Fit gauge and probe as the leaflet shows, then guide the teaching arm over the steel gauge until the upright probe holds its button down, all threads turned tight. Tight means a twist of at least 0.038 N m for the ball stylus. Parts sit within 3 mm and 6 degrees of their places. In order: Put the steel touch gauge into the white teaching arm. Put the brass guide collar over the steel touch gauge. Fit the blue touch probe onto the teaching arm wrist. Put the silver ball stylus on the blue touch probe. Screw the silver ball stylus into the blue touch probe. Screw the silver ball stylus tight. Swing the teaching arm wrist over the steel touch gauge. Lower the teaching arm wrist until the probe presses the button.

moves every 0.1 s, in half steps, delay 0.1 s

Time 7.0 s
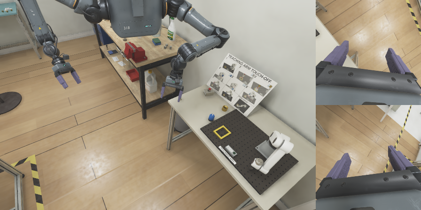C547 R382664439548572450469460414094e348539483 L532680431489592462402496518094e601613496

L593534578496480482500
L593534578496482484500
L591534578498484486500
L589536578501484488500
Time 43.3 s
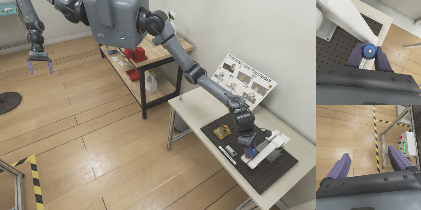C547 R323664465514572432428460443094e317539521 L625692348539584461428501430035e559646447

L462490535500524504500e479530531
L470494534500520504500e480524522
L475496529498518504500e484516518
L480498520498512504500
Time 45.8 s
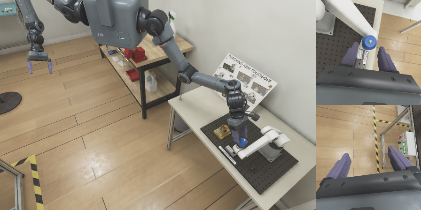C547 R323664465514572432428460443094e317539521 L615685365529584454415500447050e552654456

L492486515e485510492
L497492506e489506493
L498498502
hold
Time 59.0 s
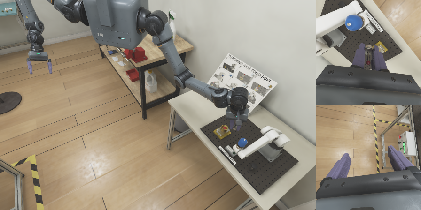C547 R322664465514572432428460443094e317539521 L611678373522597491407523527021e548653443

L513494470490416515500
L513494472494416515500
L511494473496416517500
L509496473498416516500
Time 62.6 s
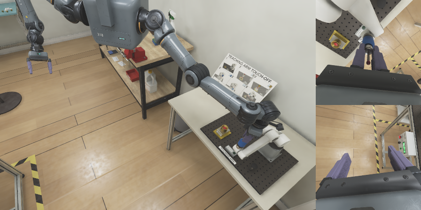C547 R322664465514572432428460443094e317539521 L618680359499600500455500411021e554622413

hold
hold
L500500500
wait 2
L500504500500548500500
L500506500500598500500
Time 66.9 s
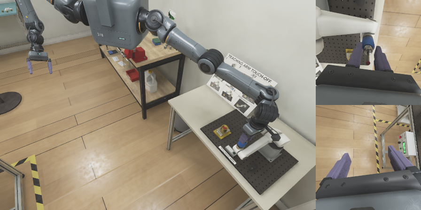C547 R322664465514572432428460443094e317539521 L618682359500600500409500458033e569608421

L500500500500452500500
L500500500500410500500
L500500500500392500500
L500500500500388500500e496514502
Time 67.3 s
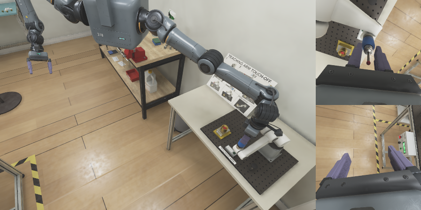C547 R322664465514572432428460443094e317539521 L618682359500600500447500415033e569609421

L500500500500388502500
L498502500500386502500e492522503
L500500500502388500500
L500502500502388500500
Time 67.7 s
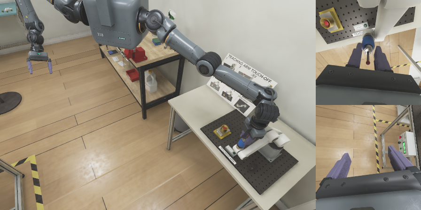C547 R322664465514572432428460443094e317539521 L618682359499600500531500405033e568613422

L500500500500388500500
L500500500500388500500e484536502
L500500500502388500500
L498500500502388500500
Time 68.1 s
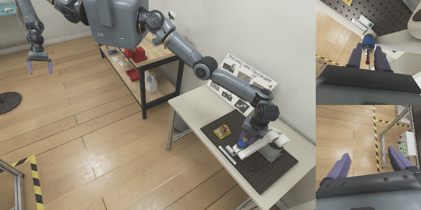C547 R322664465514572432428460443094e317539521 L618682359499600500593501462033e565620422

L500500500500388500500
L500502500500388500500
L500502500502390500500
L500500500502388500500
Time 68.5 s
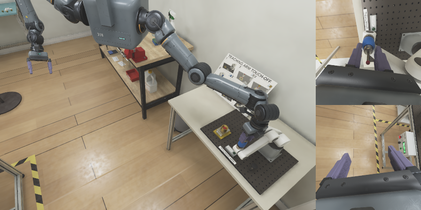C547 R322664465514572432428460443094e317539521 L618682359499600500588501547033e559628422

L500498500500388498500
L498500500500390498500
L498502500500390500500
L500500500500388500500
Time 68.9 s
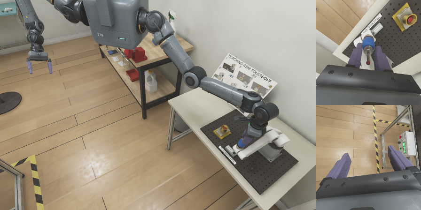C547 R322664465514572432428460443094e317539521 L618682359499600500522500598033e555634423

L502500500502388500500
L500500500502390500500
L500498500500390498500
L500500500500390500500
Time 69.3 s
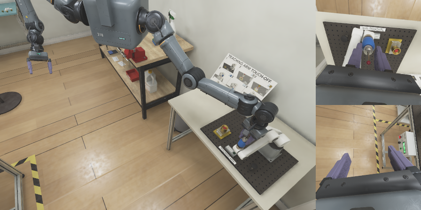C547 R323664465514572432428460443094e317539521 L618682359500600500439500579033e554634422

L500500500500388500500
L502498500502388500500
L500500500502390500500e501486488
L500500500500390500500
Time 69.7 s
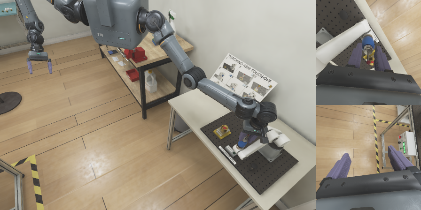C547 R323664465514572432428460443094e317539521 L618682359499600500400499505033e554631420

L500502500500388500500
L500500500502388500500
L500498498502390500500e502470478
L500500500502398500500
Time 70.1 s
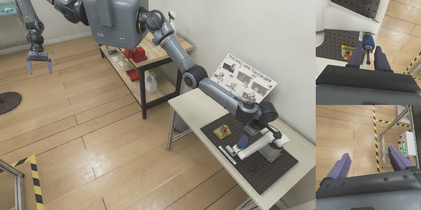C547 R322664465514572432428460443094e317539521 L618682359499600500432499427033e554626415

L500500502500436500500
hold
hold
hold
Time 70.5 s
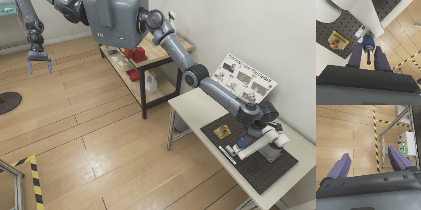C547 R322664465514572432428460443094e317539521 L618682359500600500455499411033e554623413

L500500498502500500475
hold
L500500500
hold
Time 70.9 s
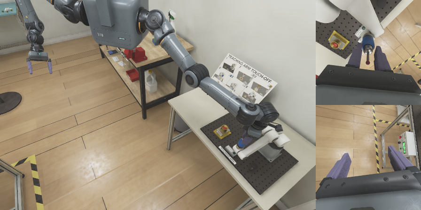C547 R322664465514572432428460443094e317539521 L618682359500600500455500411033e554623413

hold
hold
hold
hold
L500500500500526500500
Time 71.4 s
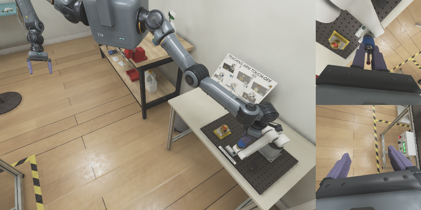C547 R322664465514572432428460443094e317539521 L618682359500600501452500412021e554623413

L500500500498572500500
L500500500498602500500
L500500500500612500500
L500500498500612500500
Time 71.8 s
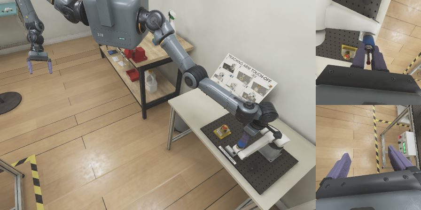C547 R322664465514572432428460443094e317539521 L618682359500600501408500460021e554628417

L500500498498612500500
L500500500498610502500
L500500500498612502500
L498500500500612502500
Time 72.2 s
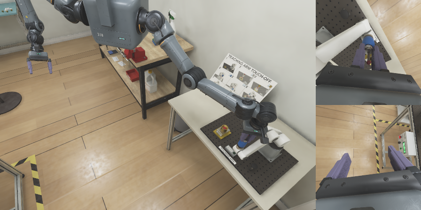C547 R322664465514572432428460443094e317539521 L618682359500600500411500545021e554633421

L498500500500610500500
L498500500500610502500
L498500500500612502500
L498500500500612502500
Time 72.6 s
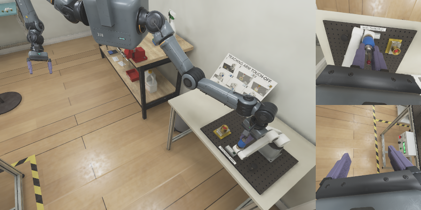C547 R323664465514572432428460443094e317539521 L618682359500600500477500597021e554635423

L500500500500610502500
L500500500500610502500e514484500
L500500500498610500500
L500500500498610500500
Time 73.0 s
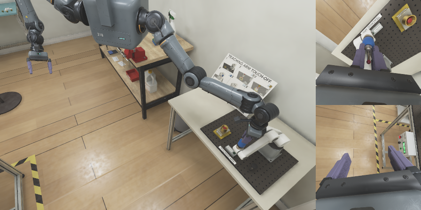C547 R323664465514572432428460443094e317539521 L618682359500600500559500581021e556632423

L500500500500612500500e524472497
L500500500500612502500
L500500500498612502500
L500500498498612502500
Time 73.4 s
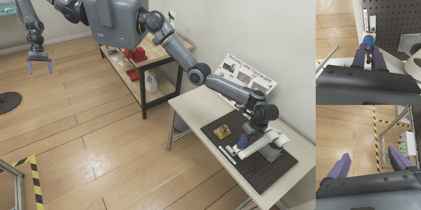C547 R323664465514572432428460443094e317539521 L618682359500600500600500507021e562626423

L500500498500610500500
L500500500500610500500
L498500500500612500500
L500500500500612502500
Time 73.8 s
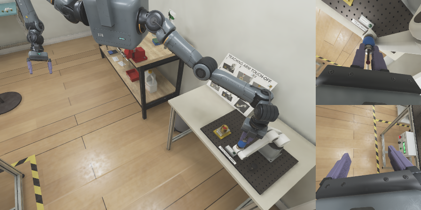C547 R323664465514572432428460443094e317539521 L618682359500600500570500429021e567617422

L500500500500612502500
L500500500498610500500
L500500500498612500500
L500500500500612500500e502488498
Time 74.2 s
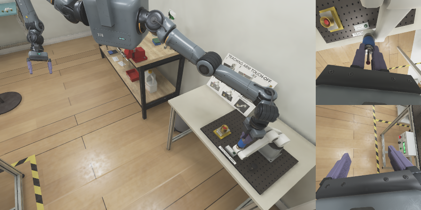C547 R322664465514572432428460443094e317539521 L618682359500600500491500400021e569611422

L500500500500610500500
L500498500500612500500
L500498500498612500500
L500498500498586502512
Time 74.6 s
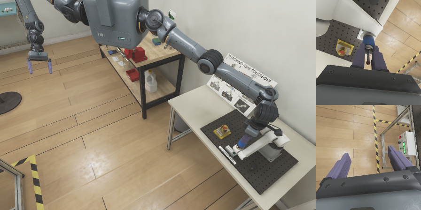C547 R323664465514572432428460443094e317539521 L618682359500600500418500442021e569608421

L500498498500540502500
hold
hold
L500500500
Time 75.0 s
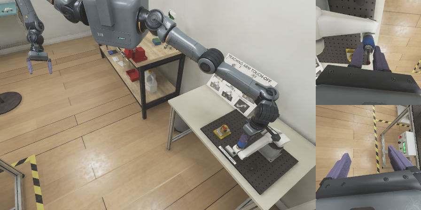C547 R322664465514572432428460443094e317539521 L618682359500600500409500458033e569607421

hold
L500500500500474500500
L500500500500428500500e498514504
L498500500500398500500
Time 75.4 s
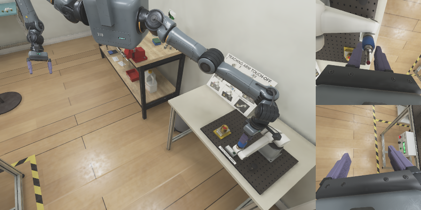C547 R323664465514572432428460443094e317539521 L618682359499600500424500435033e569608421

L498502502500390500500
L500500500500388500500
L500500500502388500500
L500500500502388500500e494520503
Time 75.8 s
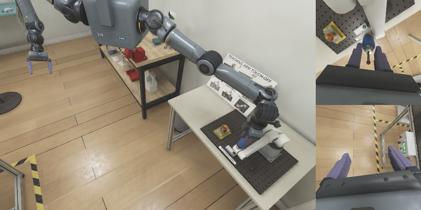C547 R322664465514572432428460443094e317539521 L618682359500600500499500400033e569611422

L500500500500388500500
L500502500500388500500
L500500500500388500500
L500500500500388500500e482536502
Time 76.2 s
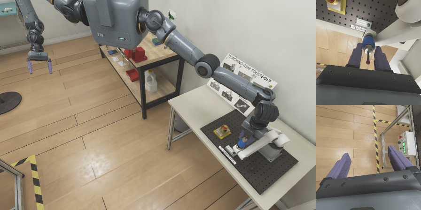C547 R323664465514572432428460443094e317539521 L618682359500600500576500435033e567616422

L500500500502388500500
L498502502502388500500
L500500500500388500500
L500500500500388500500
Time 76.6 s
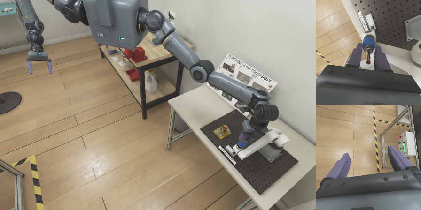C547 R322664465514572432428460443094e317539521 L618682359499600500599501516033e562625423

L500500500500388500500
L500500500500388500500
L500500500502390500500
L500500500502390500500
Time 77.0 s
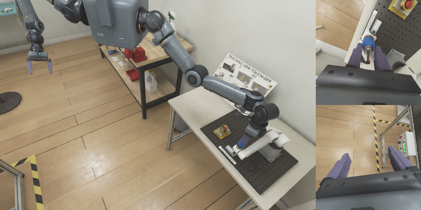C547 R322664465514572432428460443094e317539521 L618682360499600500552500586033e557631423

L500500498500388498500
L500500500500390498500
L500502500500390500500
L500500500502390500500
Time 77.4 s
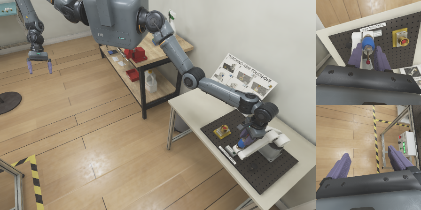C547 R322664465514572432428460443094e317539521 L618682359499600500468500595033e554634423

L500500500502388500500
L500500500500388500500
L500500500500390500500
L500500500502388500500
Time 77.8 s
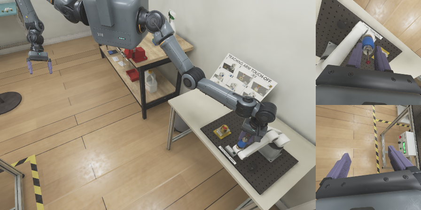C547 R322664465514572432428460443094e317539521 L618682359499600500404499526033e553633421

L502498498502390500500e501488490
L500500498500390498500
L500500502500388498500
L500500500502388500500
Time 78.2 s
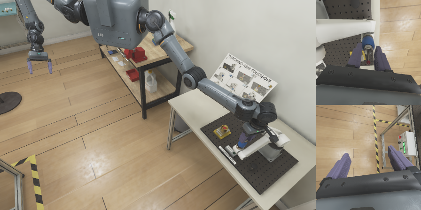C547 R322664465514572432428460443094e317539521 L618682359500600500412500453033e554630418

L502500498502390502500
L500498500500416500500
L498500502500460500500
hold
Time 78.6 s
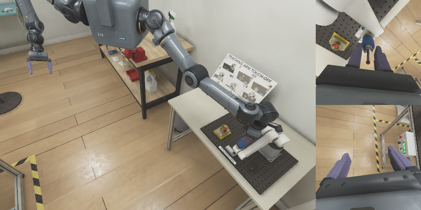C547 R322664465514572432428460443094e317539521 L618682359499600500455499411033e554624414

hold
hold
L500500500500502500493
hold
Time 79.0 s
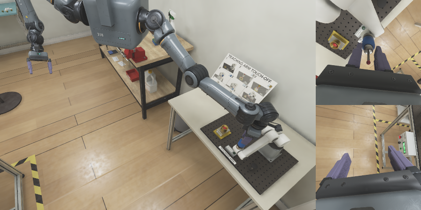C547 R322664465514572432428460443094e317539521 L618682359499600500455500411033e554624414

hold
hold
L500500500500500500493
hold
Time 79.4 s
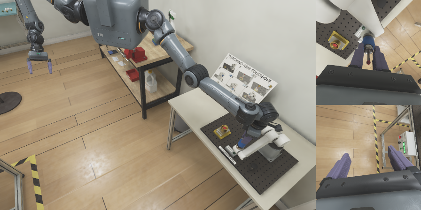C547 R322664465514572432428460443094e317539521 L618682359499600500454500411021e554624414

L500500500500500500493
hold
L500500500500526500500
L500500500500574500500
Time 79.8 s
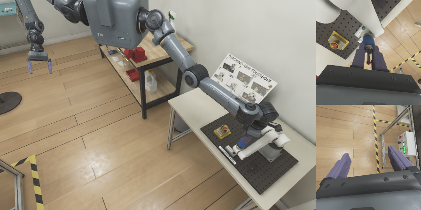C547 R322664465514572432428460443094e317539521 L618682359499600500447500415021e554625414

L500500500500604500500
L500500500500612500500
L500500498498614500500
L500500498498614500500
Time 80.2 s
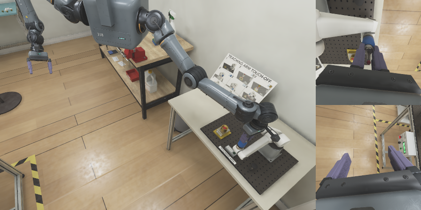C547 R323664465514572432428460443094e317539521 L618682359500600501401500483021e554630419

L500500500498614500500
L498500500498614500500
L498500500500614500500
L498500500500614502500
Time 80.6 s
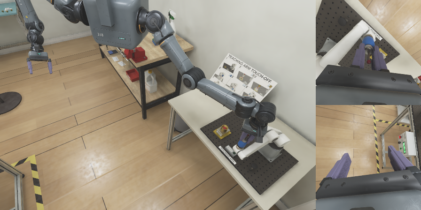C547 R323664465514572432428460443094e317539521 L618682359501600500425500566021e553634422

L500500500500614502500
L500500500500614502500
L500500500500614500500
L500500500500614500500
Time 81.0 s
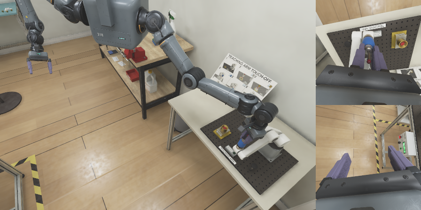C547 R322664465514572432428460443094e317539521 L618682359500600500515500599021e554634423

L500500500500612500500
L500500500500614500500e518480498
L500500500498614502500
L500500500498614502500
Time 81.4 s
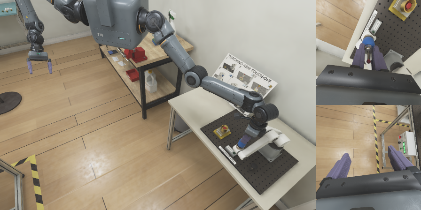C547 R323664465514572432428460443094e317539521 L618682359500600500586500551021e558630423

L500500500500614500500
L500500500500614500500
L500500500500614500500
L500500500500614502500
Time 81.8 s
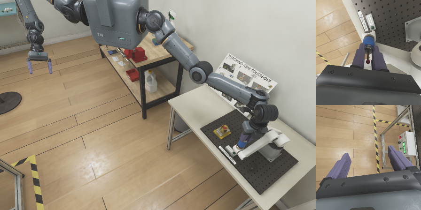C547 R322664465514572432428460443094e317539521 L618682359500600500597500475021e563623423

L500498500500614502500
L500498500500612500500
L500498500500614500500
L500498500500614500500
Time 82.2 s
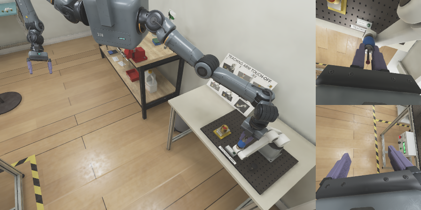C547 R322664465514572432428460443094e317539521 L618682359500600500543500410021e568614422

L500498500500614500500
L500498500500616502500e504484498
L500498500500616502500
L500500500498616500500
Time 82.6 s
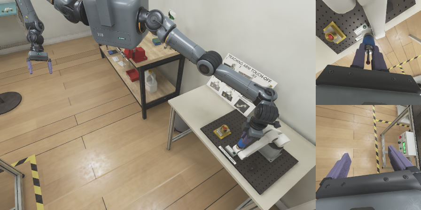C547 R322664465514572432428460443094e317539521 L618682359499600501457500410021e569610421

L502500500498588500512
L500500498500542500500
hold
hold
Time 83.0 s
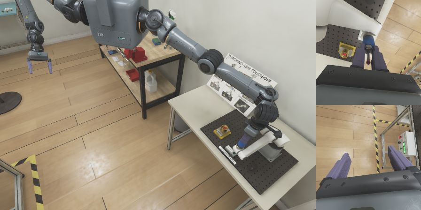C547 R322664465514572432428460443094e317539521 L618682359500600501425500434033e569608421

hold
hold
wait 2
L500498500498486500503
L500498502498468502508
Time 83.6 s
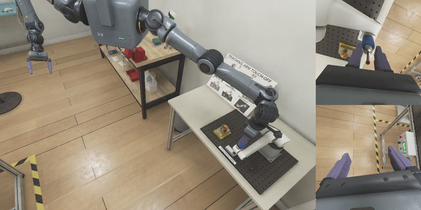C547 R322664465514572432428460443094e317539521 L618682359500600500428500431033e569608421

L500498502496444504500
L498498500494420505515
L498498502494408505500e501522512
L498498500494402505513
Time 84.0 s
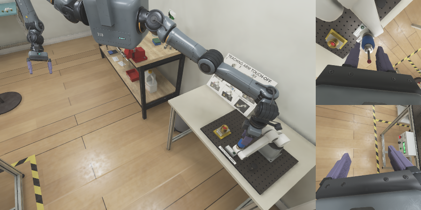C547 R322664465514572432428460443094e317539521 L618682359498600495476495403048e570611423

L498498500494402505500
L500498502495402507506
L500498502495400507500e489540513
L498498500492402505505e475560509
